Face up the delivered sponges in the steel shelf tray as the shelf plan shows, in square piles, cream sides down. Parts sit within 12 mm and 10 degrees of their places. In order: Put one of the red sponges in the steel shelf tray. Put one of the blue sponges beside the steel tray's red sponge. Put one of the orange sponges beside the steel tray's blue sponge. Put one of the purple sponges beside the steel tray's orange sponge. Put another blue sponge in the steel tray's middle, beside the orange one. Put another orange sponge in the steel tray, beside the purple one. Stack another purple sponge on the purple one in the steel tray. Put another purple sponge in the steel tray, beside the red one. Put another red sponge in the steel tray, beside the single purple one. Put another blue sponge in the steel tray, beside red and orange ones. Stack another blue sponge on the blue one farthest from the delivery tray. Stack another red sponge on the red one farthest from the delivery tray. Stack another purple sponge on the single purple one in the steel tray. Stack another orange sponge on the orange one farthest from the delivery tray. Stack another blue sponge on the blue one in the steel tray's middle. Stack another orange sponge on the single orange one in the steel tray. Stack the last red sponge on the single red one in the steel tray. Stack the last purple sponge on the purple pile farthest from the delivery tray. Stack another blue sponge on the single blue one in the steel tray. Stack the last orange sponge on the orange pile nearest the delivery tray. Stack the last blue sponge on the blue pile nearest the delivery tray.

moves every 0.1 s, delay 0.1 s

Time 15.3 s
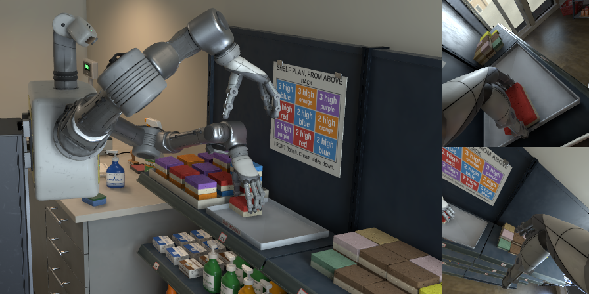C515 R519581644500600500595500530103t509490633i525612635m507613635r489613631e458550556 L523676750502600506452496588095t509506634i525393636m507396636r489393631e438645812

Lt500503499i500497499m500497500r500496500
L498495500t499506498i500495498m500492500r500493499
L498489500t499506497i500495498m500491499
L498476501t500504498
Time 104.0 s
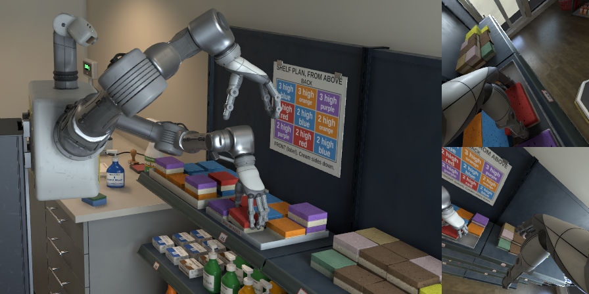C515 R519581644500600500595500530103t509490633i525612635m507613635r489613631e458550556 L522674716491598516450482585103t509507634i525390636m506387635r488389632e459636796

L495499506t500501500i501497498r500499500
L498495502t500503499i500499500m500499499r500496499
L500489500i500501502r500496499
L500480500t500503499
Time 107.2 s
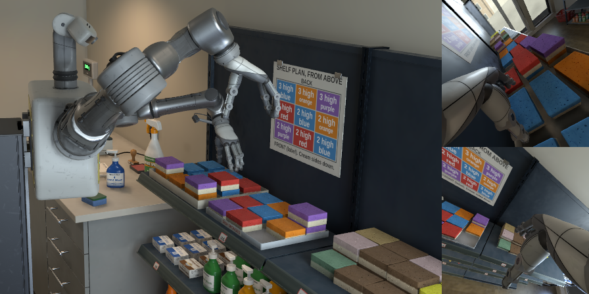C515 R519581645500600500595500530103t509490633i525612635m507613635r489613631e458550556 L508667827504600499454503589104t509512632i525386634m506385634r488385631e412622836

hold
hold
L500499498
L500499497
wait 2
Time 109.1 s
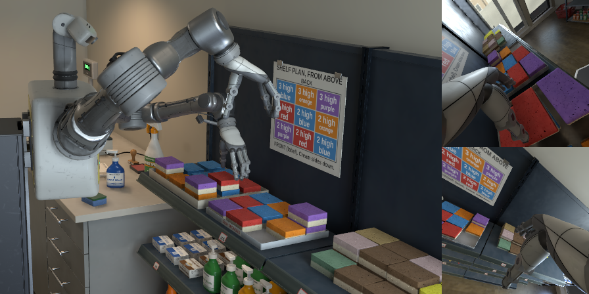C515 R519581645500600500595500530103t509490633i525612635m507613635r489613631e458550556 L511660783498600507453493588104t509512632i525386634m506385634r488385631e421624832

L503501442502500502500
L504501442502500502500
L504502442502499501500
L503502442502499501500
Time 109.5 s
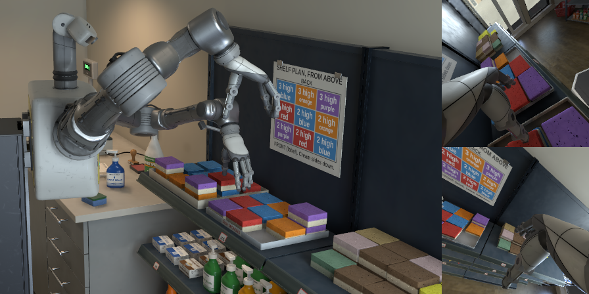C515 R519581645500600500595500530103t509490633i525612635m507613635r489613631e458550556 L513661759495599510453488587104t509512632i525386634m506385634r488385631e433628825

L503503445502500501500
L502505450502500501500
L502509463501500501500
L500513477
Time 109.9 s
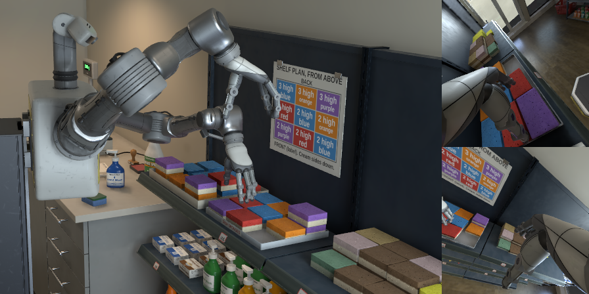C515 R519581644500600500595500530103t509490633i525612635m507613635r489613631e458550556 L514663737493599514452484586104t509512632i525386634m506385634r488385631e446631814

L499514491
L498513499
L498510501
L498508501
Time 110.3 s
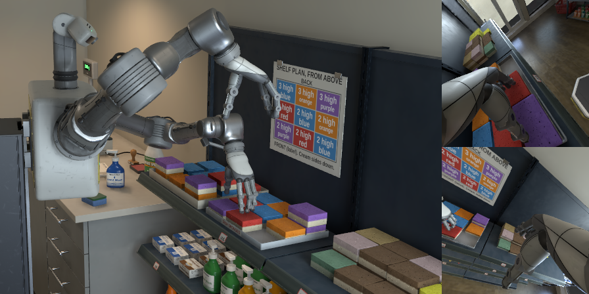C515 R519581644500600500595500530103t509490633i525612635m507613635r489613631e458550556 L515669733492599514452484587104t509512632i525386634m506385634r488385631e449635810

L499505500
hold
L498502500
L497501499
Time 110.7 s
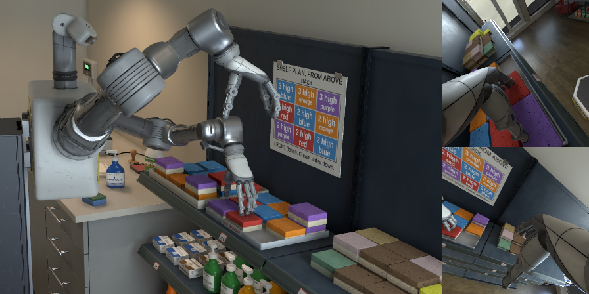C515 R519581644500600500595500530103t509490633i525612635m507613635r489613631e458550556 L515670733493599513452485587104t509512632i525386634m506385634r488385631e448636810

L495500498
L494500497
L495500497m501499500
L496499498
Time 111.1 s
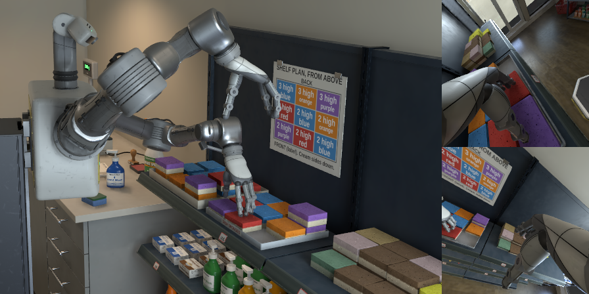C515 R519581644500600500595500530103t509490633i525612635m507613635r489613631e458550556 L513671732493599513452485587104t509512632i525386634m506385634r488385631e448637809

hold
L498497500
L498492501m501500501
L498486501
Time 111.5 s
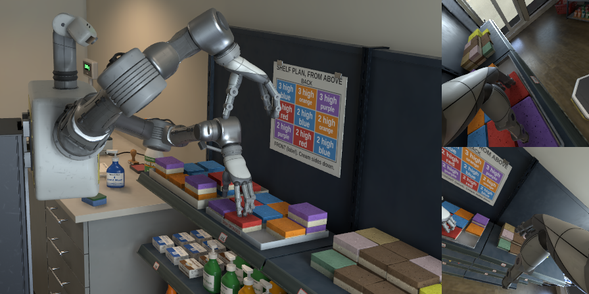C515 R519581644500600500595500530103t509490633i525612635m507613635r489613631e458550556 L513670731492599513452485587104t509512632i525386634m507385634r488385631e448636809

L499479501m500501500
L499474500
L499477500
L498484501
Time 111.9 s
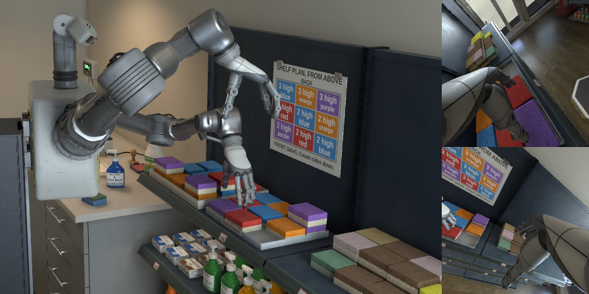C515 R519581644500600500595500530103t509490633i525612635m507613635r489613631e458550556 L513661731493599514452485587104t509512632i525386634m507386634r488385631e450632810

L498491501
hold
hold
hold
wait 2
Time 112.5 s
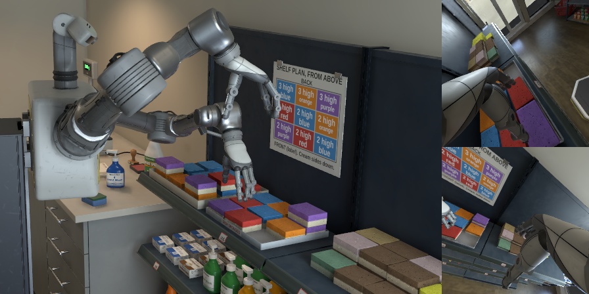C515 R519581644500600500595500530103t509490633i525612635m507613635r489613631e458550556 L513659731492599514452484587104t509512632i525386634m507386634r488385631e451630810

L498500502
hold
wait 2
L497496507
L497494515
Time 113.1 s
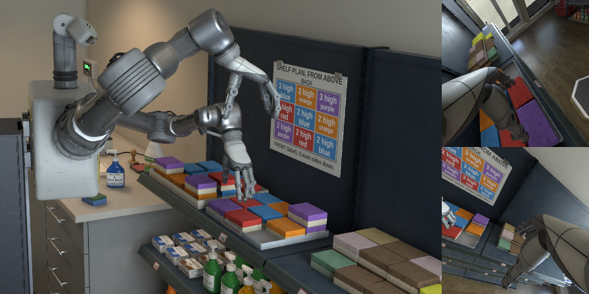C515 R519581644500600500595500530103t509490633i525612635m507613635r489613631e458550556 L513659732492599514452484587104t509512632i525386634m507386634r488385631e451630810

L496494531499500499500
L496497545498500498500
L495500555497500498500
L494502559497500498500
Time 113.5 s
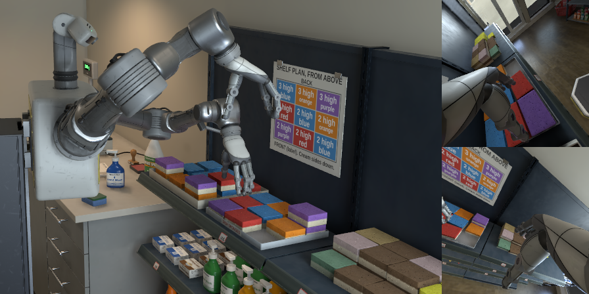C515 R519581644500600500595500530103t509490633i525612635m507613635r489613631e458550556 L512657742494599512452486587104t509512632i525386634m507386634r488385631e444628817

L494502560498501498500
L495502561498501498500
L496501559498500498500
L495502559498500498500
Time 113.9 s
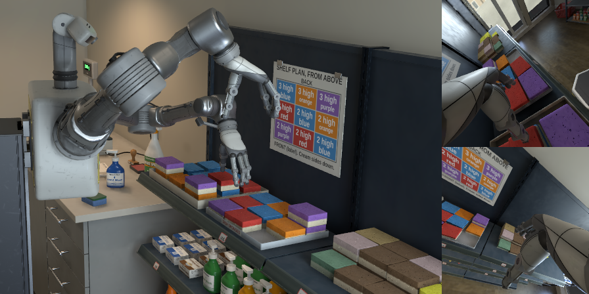C515 R518581645500600500595500530103t509490633i525612635m507613635r489613631e458550556 L511658767497600508453491588104t509512632i525386634m507386634r488385631e429626828

L495502560498500499500
L495502560498500499500
L495501559498500498500
L495502559498500498500
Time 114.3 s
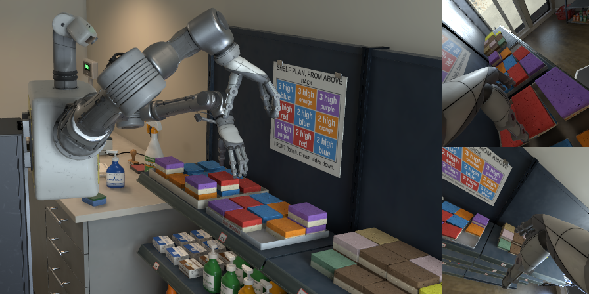C515 R519581645500600500595500530103t509490633i525612635m507613635r489613631e458550556 L510659791499600504453496588104t509512632i525386634m507386634r488385631e418623834

L495502559498500498500
L495504558498500498500
L495508550498500498500
L496512540
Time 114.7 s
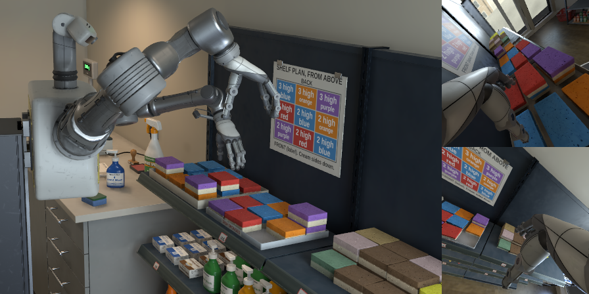C515 R519581645500600500595500530103t509490633i525612635m507613635r489613631e458550556 L509660815503600500453501588104t509512632i525386634m507386634r488385631e412621836

L497515524500500500500
L499513510
L499507501
L499501499
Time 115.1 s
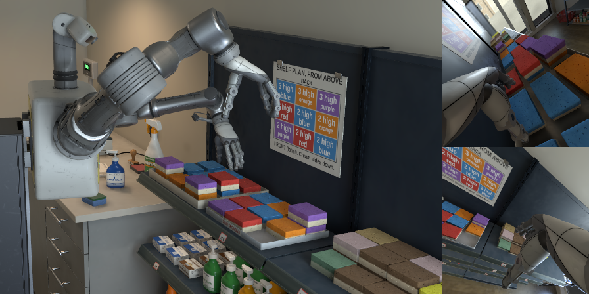C515 R519581645500600500595500530103t509490633i525612635m507613635r489613631e458550556 L508666827504600498453503588104t509512632i525386634m507386634r488385631e412623836

hold
L499499499
hold
hold
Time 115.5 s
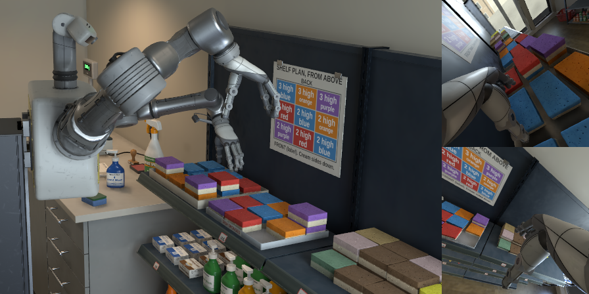C515 R518581645500600500595500530103t509490633i525612635m507613635r489613631e458550556 L508667827503600499453503588104t509512632i525386634m507386634r488385631e412623836

L500499499
L500499498
hold
hold
L499499499
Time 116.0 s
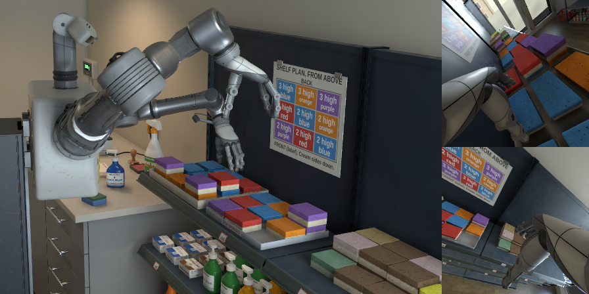C515 R519581645500600500595500530103t509490633i525612635m507613635r489613631e458550556 L508667827503600499453503588104t509512632i525386634m507386634r488385631e413623836

hold
L499504499
L499512500
L499519500t500498501i500502501r500502501
L499521499t500496501i500504501m499501500
L499517499t500499501i500503501m500501501
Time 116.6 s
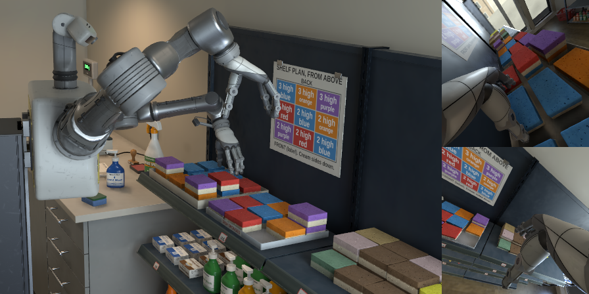C515 R519581645500600500595500530103t509490633i525612635m507613635r489613631e458550556 L508671827503600499453503588104t509512632i525386634m507386634r488385631e413625835

L499511499t500497501i500504500m500504501r500504500
L499505499t500497501i500501500m500504501r500505500
L499502499t500497501m500505500
Lt500495501i500502501m499500500r500504500
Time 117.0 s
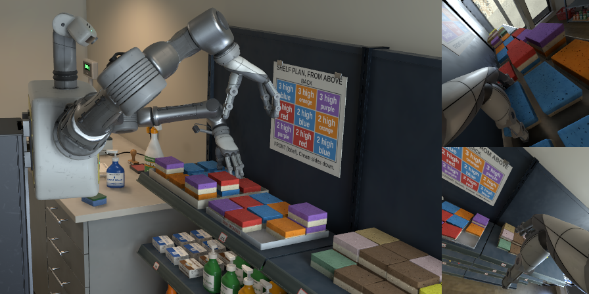C515 R519581645500600500595500530103t509490633i525612635m507613635r489613631e458550556 L509677827503600499453503588104t509510633i525390635m507389635r488390631e413628834

L499501499t500491502i500506502m500501500r500504500
L499497499t500490502r500501500
L499490500t500491502i500507501r500501500
L499478500t500491502r500502500e501489503
L499463499t500493501e501482505
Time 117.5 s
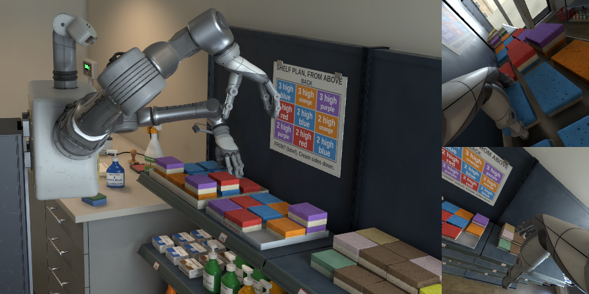C515 R519581645500600500595500530103t509490633i525612635m507613635r489613631e458550556 L509676827503600499453503588100t509507634i525391636m507391635r488392631e413627834

L499453497t499493501i499504501e503477506
L499452493t499494501r500503501
L502461482t499495501
L506474467t499494501i500505501m500501500
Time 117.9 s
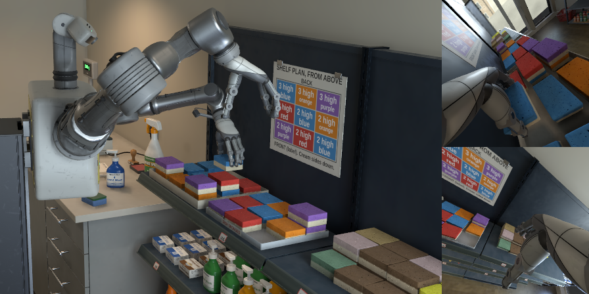C515 R518581645500600500595500530103t509490633i525612635m507613635r489613631e458550556 L509659826504600499453502588096t510505634i525393636m507391635r488394631e413619837

L508487454t499494501
L509497447t498494500r501501500
L510501444t498495500
L510502443t498495500m500501500
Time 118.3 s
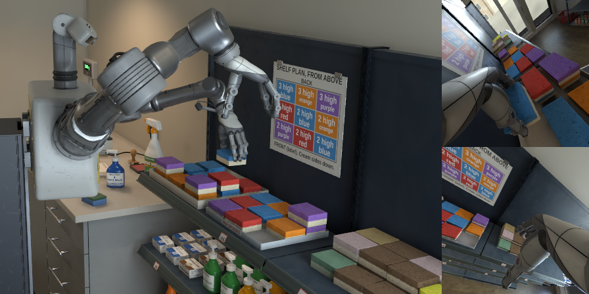C515 R519581645500600500595500530103t509490633i525612635m507613635r489613631e458550556 L512653809503600500453502588094t510504634i525394636m507392635r489395632e416619836

L509502444t498496500i500503500
L509502444t498497500
L509502444t498498500i500502500r500499500
L510502444t498499500i500501500
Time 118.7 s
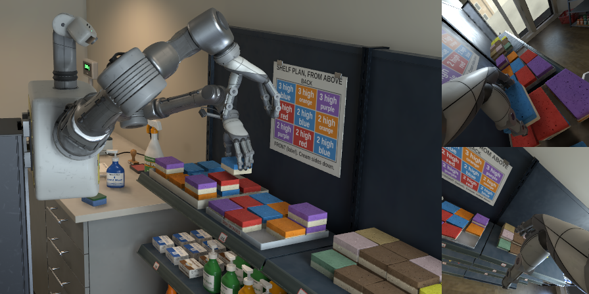C515 R519581645500600500595500530103t509490633i525612635m507613635r489613631e458550556 L516654786503600500453502588093t510503634i525395636m507393635r489395632e423623832

L510502444t498499500
L509503444499499499500t499500500i500500501m500499500
L509502444t499499500i500501500m500501500r499499500
L509502445t499499500
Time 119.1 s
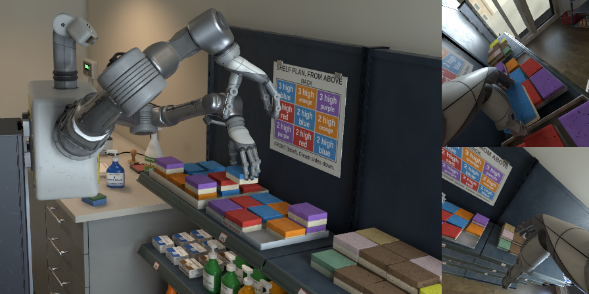C515 R519581645500600500595500530103t509490633i525612635m507613635r489613631e458550556 L520655763503600499453502588093t510503634i525395636m507393635r489394632e433627825

L510501444t499499500
L510502444t499499500r500499500
L509502445t499499500m500499500
L509502445t499499500
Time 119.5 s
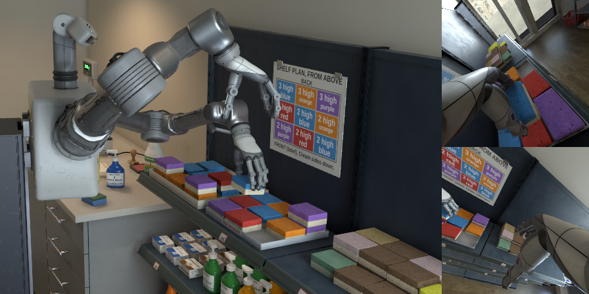C515 R519581644500600500595500530103t509490633i525612635m507613635r489613631e458550556 L524656740503600499452502588093t510503634i525395635m507393635r488393632e446631814

L509502445t499499500r500499500
L509502445t499499500
L509502445t499499500
L509502445r500499500
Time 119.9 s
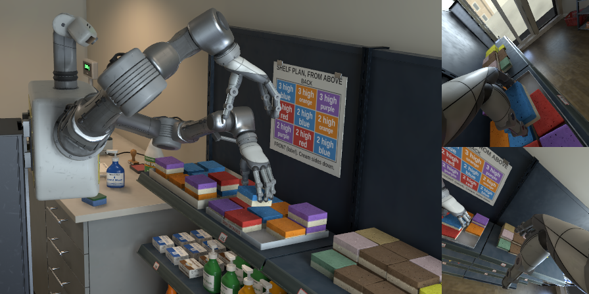C515 R519581644500600500595500530103t509490633i525612635m507613635r489613631e458550556 L529658717503600499452502588093t510504634i525395635m507393635r488392632e458633800

L508505450
L507508458500499499500
L504512470r500499500
L502512484
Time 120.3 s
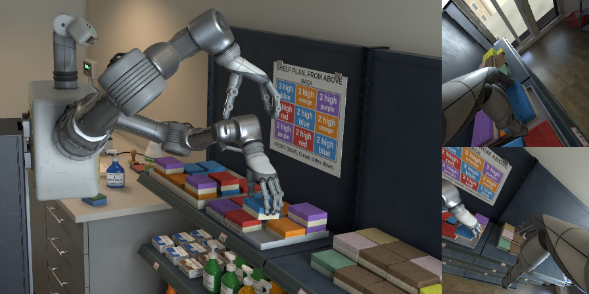C515 R519581644500600500595500530103t509490633i525612635m507613635r489613631e458550556 L532660696503600499452502588093t510504634i525395635m507393635r488391632e467634785

L500509495
Lr500499499
hold
hold
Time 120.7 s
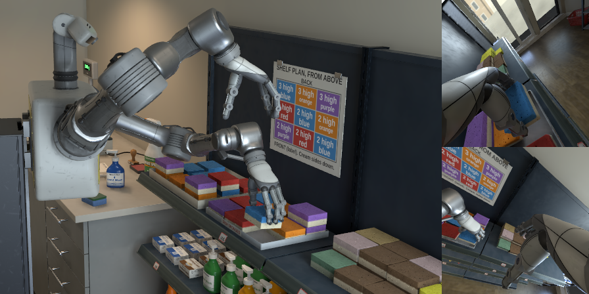C515 R519581644500600500595500530103t509490633i525612635m507613635r489613631e458550557 L533664691504600499452502587093t510504634i525395635m507393635r488390632e467636781

Lr500501500
hold
hold
L497499503
